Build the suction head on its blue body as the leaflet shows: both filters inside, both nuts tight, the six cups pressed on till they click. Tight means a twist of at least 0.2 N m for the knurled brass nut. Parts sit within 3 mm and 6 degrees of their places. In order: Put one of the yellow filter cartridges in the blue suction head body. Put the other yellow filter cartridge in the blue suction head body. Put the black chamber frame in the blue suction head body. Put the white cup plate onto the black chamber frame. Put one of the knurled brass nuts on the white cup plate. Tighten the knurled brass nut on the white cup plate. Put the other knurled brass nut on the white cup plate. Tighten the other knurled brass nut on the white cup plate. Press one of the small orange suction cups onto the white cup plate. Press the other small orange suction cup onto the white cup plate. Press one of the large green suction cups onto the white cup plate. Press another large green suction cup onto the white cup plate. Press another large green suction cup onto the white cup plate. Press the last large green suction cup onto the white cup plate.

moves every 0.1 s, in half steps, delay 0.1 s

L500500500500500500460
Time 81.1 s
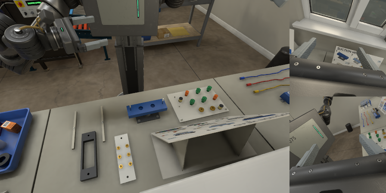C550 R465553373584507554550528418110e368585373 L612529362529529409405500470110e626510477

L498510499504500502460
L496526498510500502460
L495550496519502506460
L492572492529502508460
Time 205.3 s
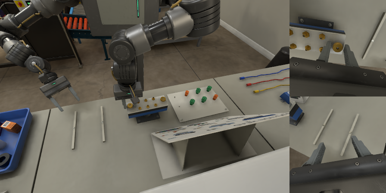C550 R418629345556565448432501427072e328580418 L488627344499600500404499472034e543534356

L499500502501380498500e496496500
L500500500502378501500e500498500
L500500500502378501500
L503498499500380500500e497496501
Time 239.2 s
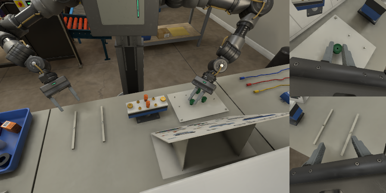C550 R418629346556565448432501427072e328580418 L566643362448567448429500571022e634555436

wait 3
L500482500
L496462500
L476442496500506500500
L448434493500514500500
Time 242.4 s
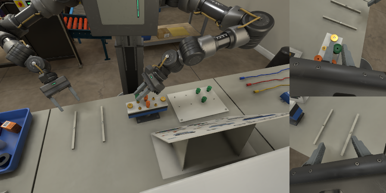C550 R418629346556565448432501427072e328580418 L495618350432567471461500592021e603557380

L500512500
L500512500
L500512500
L500512500
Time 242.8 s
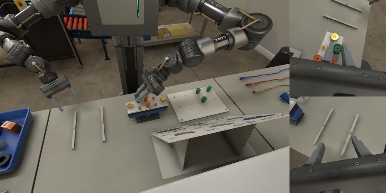C550 R418629346556565448432501427072e328580418 L495621350432567471461500592021e603558380

L500512500
L500516500
L500520500
L500526500
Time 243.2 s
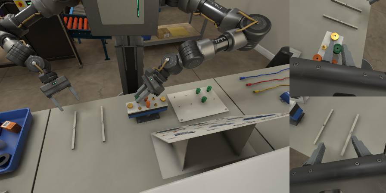C550 R418628346556564448432501427072e328580418 L495621350431566471461501592021e603560380

L498528499
L499502497500500500500
L499502497501500498500
hold
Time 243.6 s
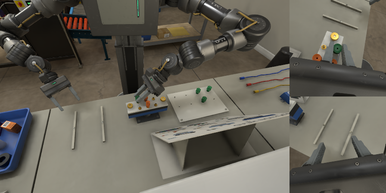C550 R418629346556565448432501427072e328580418 L495622350431566471461501592021e603560381

L499502497501500498500
hold
hold
L500502500
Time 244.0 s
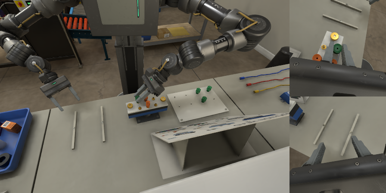C550 R418629346556565448432501427072e328580418 L495622350431566471461500592021e603560381

L500498500
L500496500
hold
L500496500501500498500
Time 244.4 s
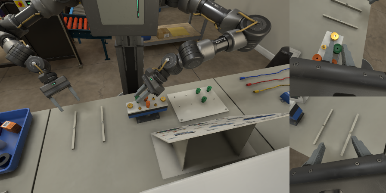C550 R418629345556565448432501427072e328580418 L495622350431567471461500592021e603560381

hold
hold
L500496500500500500510
L500498500500500500505
hold
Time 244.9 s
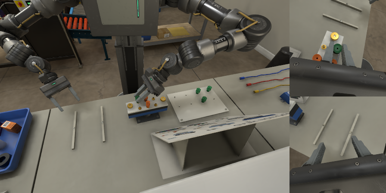C550 R418629345556565448432501427072e328580418 L495622350432567471461500592021e603560380

hold
hold
L500502500
hold
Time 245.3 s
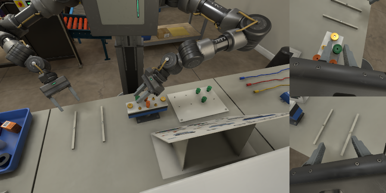C550 R418629346556565448432501427072e328580418 L495621350432567471461501592026e603560380

hold
hold
L504482502
L512468503500500500508
L544468510500498500500
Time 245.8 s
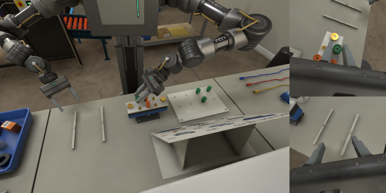C550 R418629346556565448432501427072e328580418 L495621350432567471461500592026e603559380

L580486516503492499500
L609498520502482501500
L620504520500474500500e584488600
L621508523500472500500
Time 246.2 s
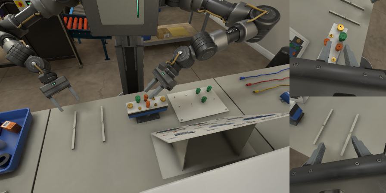C550 R418629345556565448432501427072e328580418 L510617353434567466454500589034e613555390

L617510521500472500500
L617514521500474500500
L617514521500476500500
L621514523500478500500
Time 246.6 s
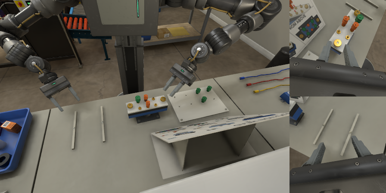C550 R418629346556565448432501427072e328580418 L533619357441567455439500579034e627554413

L621514523500478500500
L621514523500476500500
L617516521500474500500
L617522521500470500500
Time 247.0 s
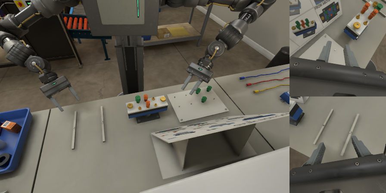C550 R418629346556565448432501427072e328580418 L557621362449567446427500569034e635550436

L616528519500468500500
L607540519501474498500
L591548517501480498500
L556548511500488500500
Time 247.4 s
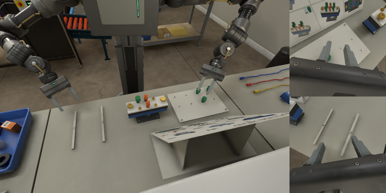C550 R418629346556565448432501427072e328580418 L578628366460568438416500554034e636546452

L528542505
L506526500500498500500
hold
hold
